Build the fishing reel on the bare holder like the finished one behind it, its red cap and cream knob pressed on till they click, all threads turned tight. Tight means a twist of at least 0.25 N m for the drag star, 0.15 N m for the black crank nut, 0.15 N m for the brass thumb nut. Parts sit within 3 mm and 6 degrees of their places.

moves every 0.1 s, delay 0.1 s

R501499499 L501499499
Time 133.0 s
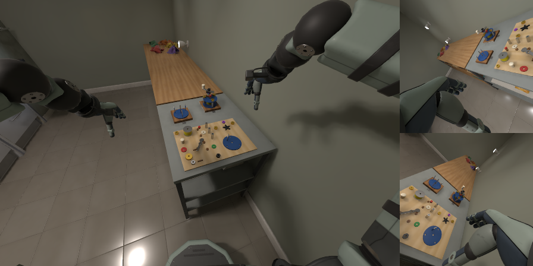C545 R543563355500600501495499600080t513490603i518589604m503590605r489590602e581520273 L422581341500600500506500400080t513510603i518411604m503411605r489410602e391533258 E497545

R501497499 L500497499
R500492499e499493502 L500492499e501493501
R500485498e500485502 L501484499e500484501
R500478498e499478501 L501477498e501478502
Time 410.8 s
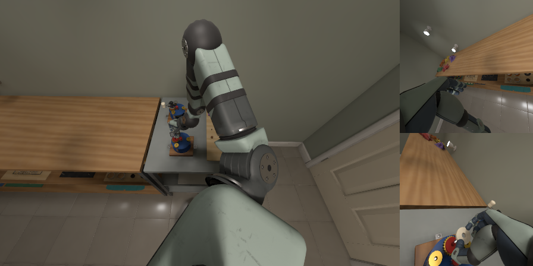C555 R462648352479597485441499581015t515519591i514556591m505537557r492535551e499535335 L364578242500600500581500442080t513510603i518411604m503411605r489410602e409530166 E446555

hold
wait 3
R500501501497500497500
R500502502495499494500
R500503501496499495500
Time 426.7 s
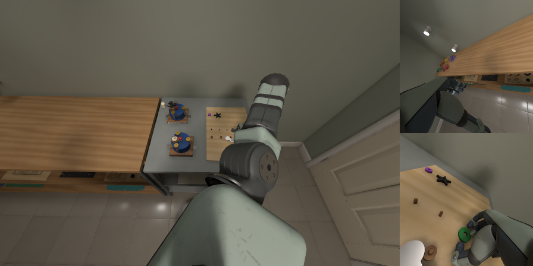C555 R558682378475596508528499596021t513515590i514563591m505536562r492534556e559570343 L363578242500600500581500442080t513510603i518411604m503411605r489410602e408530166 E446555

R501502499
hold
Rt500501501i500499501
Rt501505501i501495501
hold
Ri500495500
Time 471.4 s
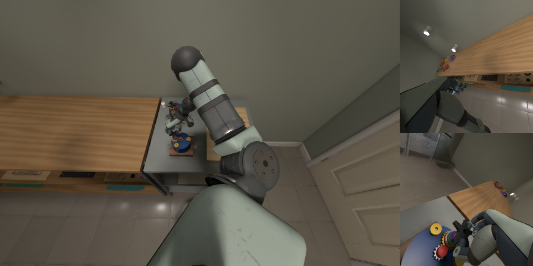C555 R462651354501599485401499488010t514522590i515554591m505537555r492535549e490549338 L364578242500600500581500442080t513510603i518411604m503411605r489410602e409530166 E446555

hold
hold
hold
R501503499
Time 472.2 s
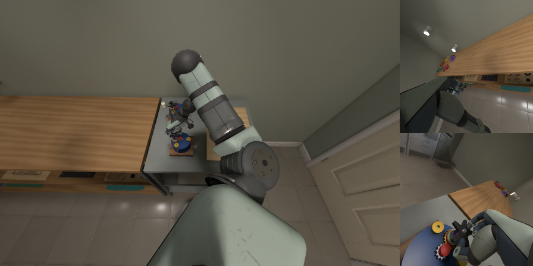C555 R462655354501599485401499488010t514522590i515554591m505537555r492535549e490551339 L364578242500600500581500442080t513510603i518411604m503411605r489410602e409530166 E446555

hold
hold
R501500500501500500500t500501500i501497499
Ri500499500
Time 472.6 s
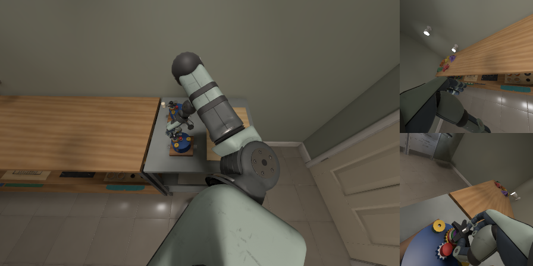C555 R462656354501599485401499488010t514522590i515554591m505537555r492535549e490553339 L364578242500600500581500442080t513510603i518411604m503411605r489410602e409530166 E446555

R500500500502500500500t500499500i500501500
R499500499503500501500
Rt500498500i500501500
R499500499502500500500t499498500
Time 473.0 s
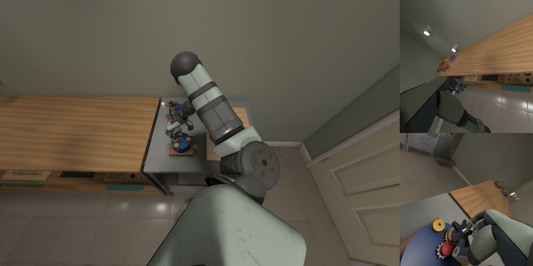C555 R461656354500599488401499488012t514521590i515555591m505537555r492535549e489552339 L364578242500600500581500442080t513510603i518411604m503411605r489410602e408530166 E446555

R498500500502500500500t499496500i499503500
R498499499502500500500t499493500i499508500m500500502r500499502
R499499499502500500500t497489500i499511500m500500504r500499504
R499499499503500500500t497487502i498512501m500500505r500499504
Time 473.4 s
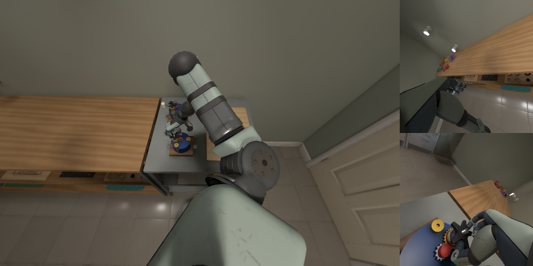C555 R460656354500600491401499488021t514515590i514560592m505537556r492534550e488551338 L364578242500600500581500442080t513510603i518411604m503411605r489410602e409530166 E446555

R499499499t499489506i499511504m500500504r500500504
R498498499502499501500t500490510i499511508m500500503
R498496499502500501500t501492511i500511511
R498495499502500500500t502496507
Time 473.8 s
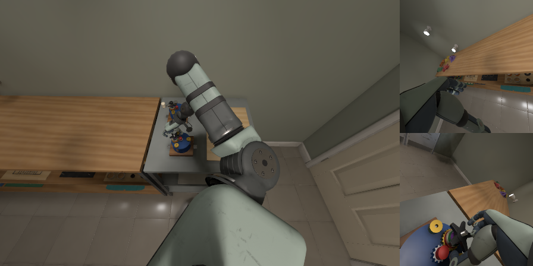C555 R460656354500600494401499487043t512501599i512576598m505537561r492534555e487551337 L364578242500600500581500442080t513510603i518411604m503411605r489410602e409530166 E446555

R498495499502500500500t500499503m500500501
R497496498502500500500
R497496498503500500500
R498495498
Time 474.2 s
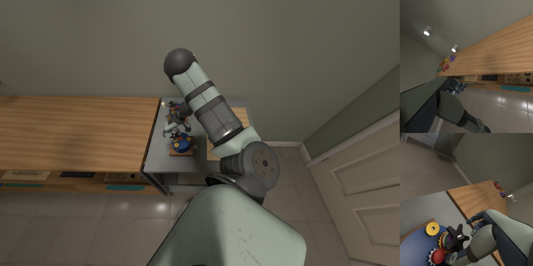C555 R458654354500600497401500488048t512499604i513581604m505537562r492534555e486549335 L364578242500600500581500442080t513510603i518411604m503411605r489410602e409530166 E446555

R499496499502500500500
R499497499502500500500
hold
hold
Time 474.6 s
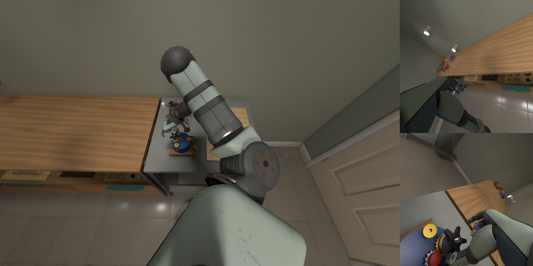C555 R457653354500600500401500488048t512499604i513581604m505537562r492534555e485547333 L364578242500600500581500442080t513510603i518411604m503411605r489410602e409530166 E446555

R501500499
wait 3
R502499493
R502499485
R495499480
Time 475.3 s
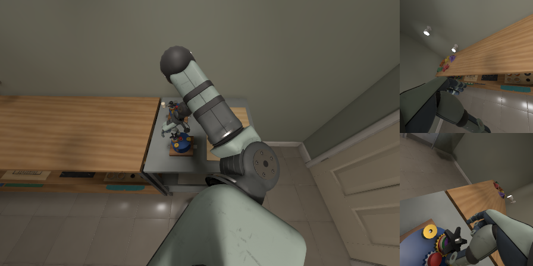C555 R457653352500600500401500488048t512498604i513581604m505537562r492534555e484546333 L364578242500600500581500442080t513510603i518411604m503411605r489410602e409530166 E446555

R486499479t503499500
R478499487t504500500
R474499498
R478499512t503502500
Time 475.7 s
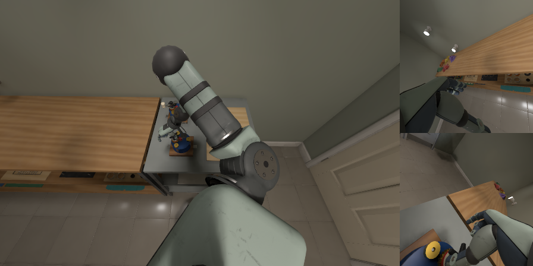C555 R453653346500600500401500488050t512496603i513581604m505537562r492534555e480545329 L364578242500600500581500442080t513510603i518411604m503411605r489410602e408530166 E446555

R486500522t500503500
R501500526t498503500
R514500523t495503500
R525500513t494500500
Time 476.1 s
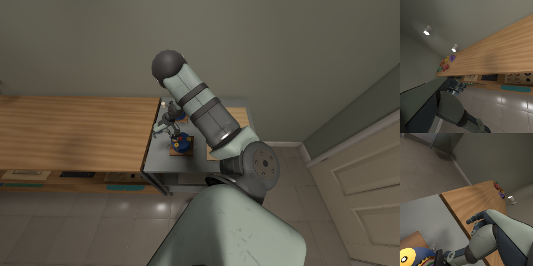C555 R447653353500600500401500488047t518499604i513581604m505537562r492534555e481548331 L364578242500600500581500442080t513510603i518411604m503411605r489410602e409530167 E446555

R529500501t494498500e507501506
R525500487t496495499
R516500477t499493499
R502500474t501493499
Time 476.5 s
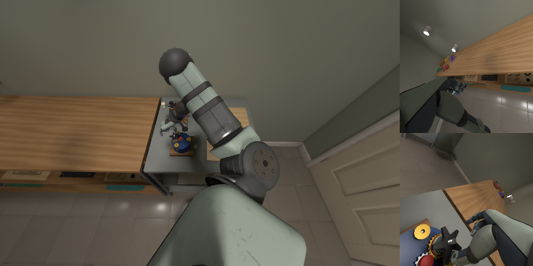C555 R456653354500600500401500488043t509503604i513581604m505537562r492534555e484547332 L364578242500600500581500442080t513510603i518411604m503411605r489410602e409530166 E446555

R489500476t504494500
R479500486t506498500
R474499497
R478499511t505502500
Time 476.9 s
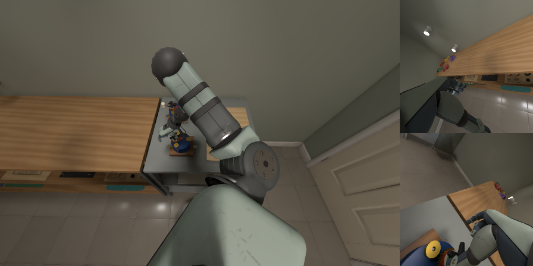C555 R453654346500600500401500488052t510494603i513581604m505537562r492534555e480546329 L364578242500600500582500442080t513510603i518411604m503411605r489410602e408530166 E446555

R486499522t501504501
R501500526t499504501
R514500524t495504501
R525501515
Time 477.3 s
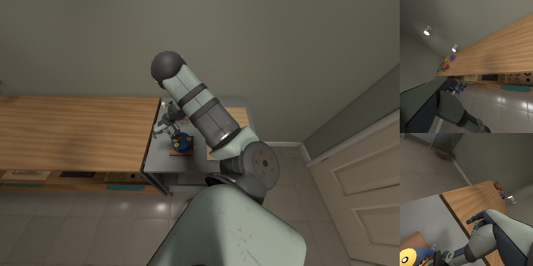C555 R447653353500600500401500488047t520499604i513581604m505537562r492534555e480548331 L364578242500600500581500442080t513510603i518411604m503411605r489410602e409530167 E446555

R529501502t493496499
R526501487t494493499
R517500477t498491498
R502499474t501492499
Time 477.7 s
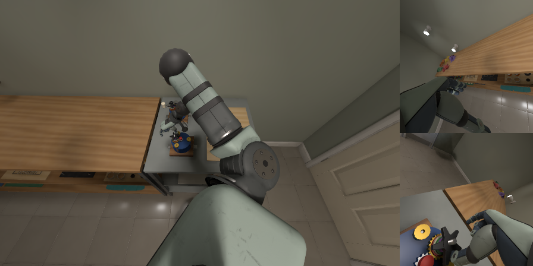C555 R456654354500600500401500488043t510503604i513581604m505537562r492534555e484548332 L364578242500600500581500442080t513510603i518411604m503411605r489410602e409530166 E446555

R488499476
R478499486t504498500
R474499498t504501500
R478500512t503503500
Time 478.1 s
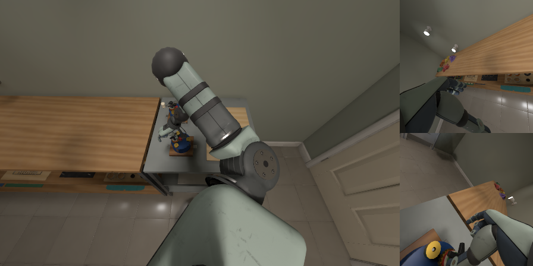C555 R453654346500600500401500488053t509493602i513581604m505537562r492534555e480546329 L364578242500600500582500442080t513510603i518411604m503411605r489410602e408530166 E446555

R486500522t500505501
R501500527t497505501
R514500525t493504501
R525500515
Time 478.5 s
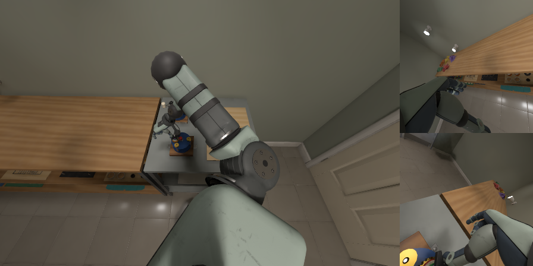C555 R447654353500600500401500488047t518499603i513581604m505537562r492534555e480548331 L364578242500600500581500442080t513510603i518411604m503411605r489410602e409530167 E446555

R529500502t494497500
R525500488
R516500478t500494499e495497495
R501499474
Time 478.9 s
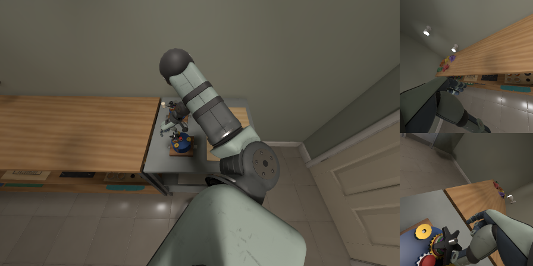C555 R456654354500600500401500488044t509502604i513581604m505537562r492534555e484548333 L364578242500600500581500442080t513510603i518411604m503411605r489410602e409530166 E446555

R488499477t503496499
R477499487
R474499499
R477499512t502503501
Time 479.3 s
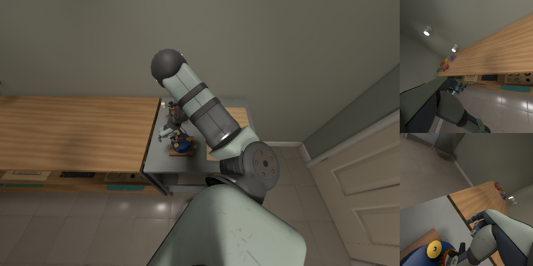C555 R453654346500600500401500488052t509494603i513581604m505537562r492534555e479547329 L364578242500600500582500442080t513510603i518411604m503411605r489410602e408530166 E446555

R486499523t499504501
R500500527t497505501
R514500525t493504500
R524500515
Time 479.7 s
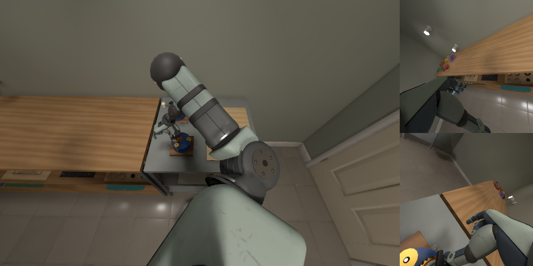C555 R447654353500600500401500488047t517500604i513581604m505537562r492534555e480549331 L364578242500600500581500442080t513510603i518411604m503411605r489410602e409530167 E446555

R528500503
R524500490t498495499
R516499480t500494499
R504499476t502493500
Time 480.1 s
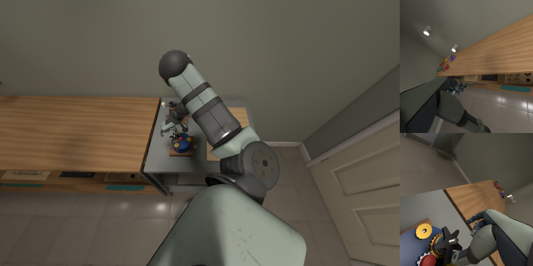C555 R456654354500600500401500488043t508503604i513581604m505537562r492534555e483548333 L364578242500600500581500442080t513510603i518411604m503411605r489410602e409530166 E446555

R493499476
R485499481t505497500
R481499488t508501501
R479498494t509504501
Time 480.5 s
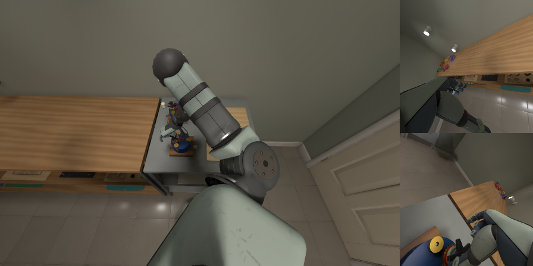C555 R455655346500600501401501487053t504493602i513581604m505537562r492534555e480547329 L364578242500600500581500442080t513510603i518411604m503411605r489410602e408530166 E446555

R478498498t509508502
R479498500500500502500t507512502
R481498500t504515503
R484498500t501519503
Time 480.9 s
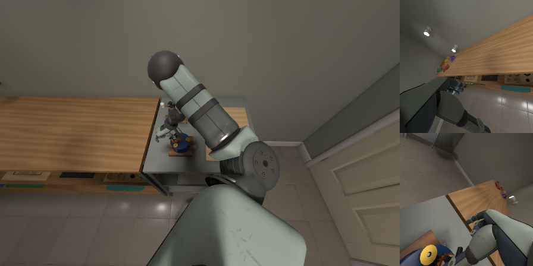C555 R449655346501600500401501488060t513486601i513581604m505537562r492534555e476547328 L363578242499600500581501442080t513510603i518411604m503411605r489410602e407530166 E446555

Rt498522503
Rt496526503
Rt497528503
Rt497531503
R484497499t498533502
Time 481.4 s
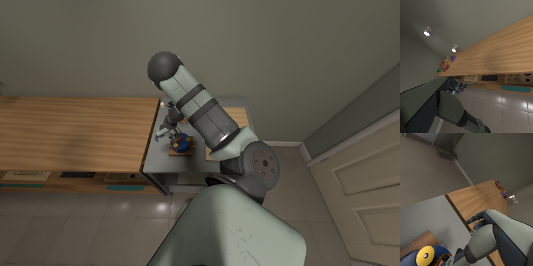C555 R449655347502600500401502488061t515485601i513581604m505537562r492534555e476547328 L363578242499600500582501442080t513510603i518411604m503411605r489410602e406530167 E446555

R483497501t498533502
R482497502t498533501
R483498503t498532501
R482498503t497533501
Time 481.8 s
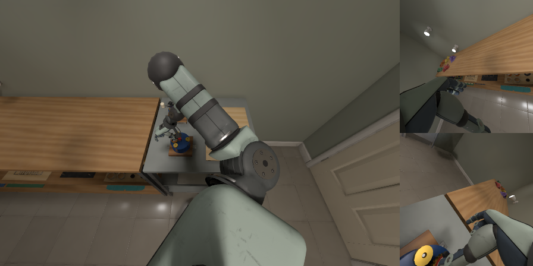C555 R448655348502600500401502488058t519488602i513581604m505537562r492534555e475548328 L363578243499600500581501442080t513510603i518411604m503411605r489410602e406530167 E446555

R481497503
Rt495533500
R482498501t494534500
Rt494535499
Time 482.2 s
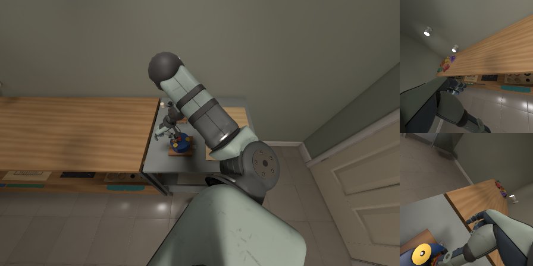C555 R448655349502600500401502488056t524490603i513581604m505537562r492534555e475548329 L363578243499600500581501442080t513510603i518411604m503411605r489410602e406530167 E446555

hold
R483498500t491533498
R487498498t490531497
R494498496
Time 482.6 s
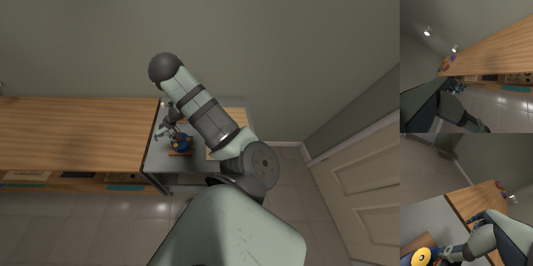C555 R446654348500600500401500488041t526505604i513581604m505537562r492534555e476548329 L363578243499600500582501442080t513510603i518411604m503411605r489410602e406530167 E446555

R513500493t492494501
R524498491t495478503
R521497493t496477502
Rt498483500
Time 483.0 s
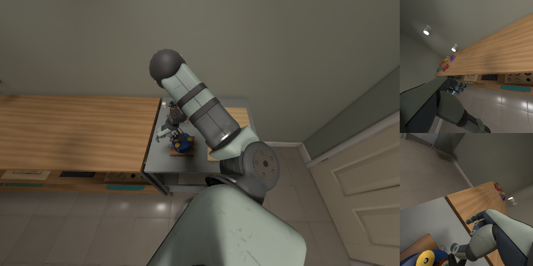C555 R452654345499600501401499488031t513516604i513581604m505537562r492534555e480546328 L364578242500600500581500442080t513510603i518411604m503411605r489410602e409530166 E446555

Rt500478499
Rt499475498
Rt500479497i500498498
R508498503t500488494i500494494
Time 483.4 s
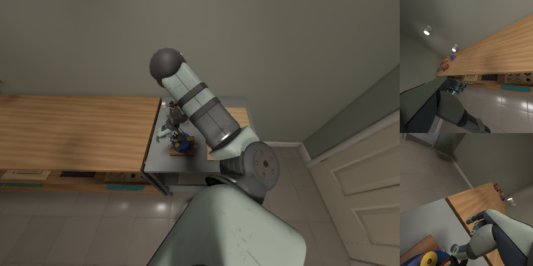C555 R452654345498600501401499487033t513513604i513581604m505537562r492534555e481546329 L364579242500600500581500442080t513510603i518411604m503411605r489410602e410530167 E446555

R510492503t500493490i500492490
R510481504500498499500t497500488i500491489
R513474503499495499500t499507491i501491493
R525479504497490498500t500510495i501491497
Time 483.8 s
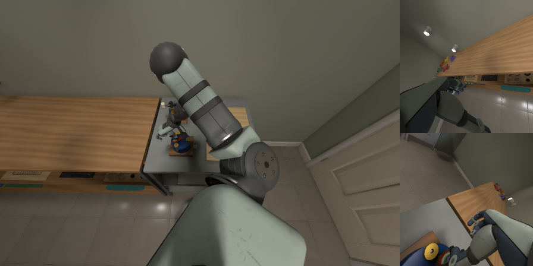C555 R454648345500600500401500486032t513509593i513569593m505537562r492534555e480543328 L364578242500600500581501442080t513510603i518411604m503411605r489410602e408530166 E446555

R539489506495485496500t500501500i500498499e516500513
R550499508495481495500t500503499i500496499m500500497r500500498
R555505509495480495500t500501500i500497500m500499500r500500501
R555510509495480494500t500504499m500500501r500500501
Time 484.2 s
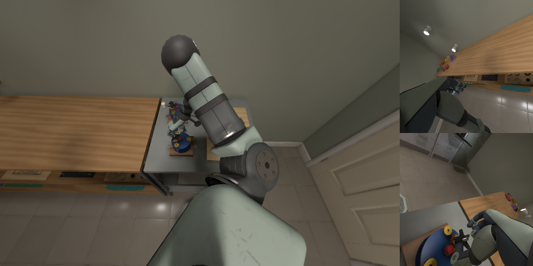C555 R472645348506600495407504464023t513514591i514563591m505537561r492534554e487541332 L364578242500600500581500442080t513510603i518411604m503411605r489410602e409530166 E446555

R554512508496480493500t500499500i500499500m500500501
R552515508497480493500t500502499i500497499m500500498r500500498
R551517507497480493500t500501500i500500501m499500500r499500500
R551518507497480493500t500501500i500498500m500500501
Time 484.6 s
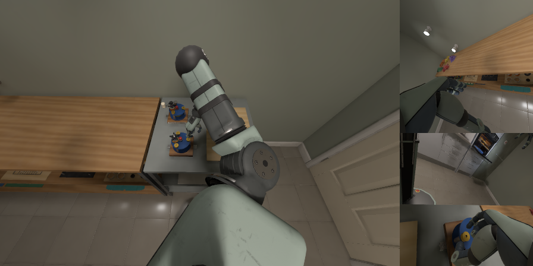C555 R491650351516598493420509441020t513516590i514561591m505537562r492534555e493549339 L364578242500600500581500442080t513510603i518411604m503411605r489410602e408530166 E446555

R552518507498480493500t501501500i500501500r500500501e512522512
R552518507499480493500i500501500
R551519506499480493500
R551519506499480493500
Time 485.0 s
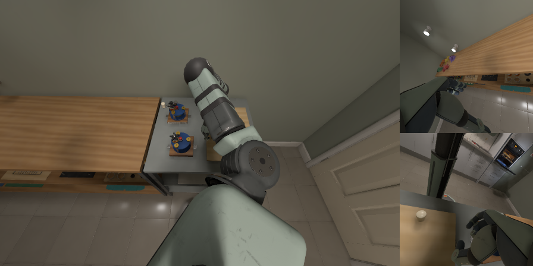C555 R516658355529596497444514418018t514518590i514561591m505536563r492534555e497559344 L364578242500600500581500442080t513510603i518411604m503411605r489410602e408530166 E446555

R551518506500480493500
R551518506501479493500
R550518506501480493500
R543519505502483494500
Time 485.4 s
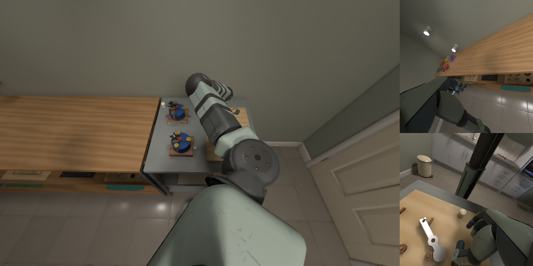C555 R537667358538592507472518406018t514518590i514561592m505537563r492534555e497572346 L364578242500600500581500442080t513510603i518411604m503411605r489410602e408530166 E446555

R534520503502486495500
R521517502501491497500
R509513500
R503507499
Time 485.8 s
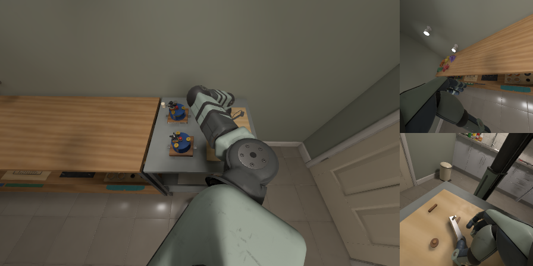C555 R549674360541590515490521403018t514518590i514561592m505537563r492534555e497583345 L364578242500600500581500442080t513510603i518411604m503411605r489410602e408530166 E446555

hold
hold
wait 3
R499499499
hold
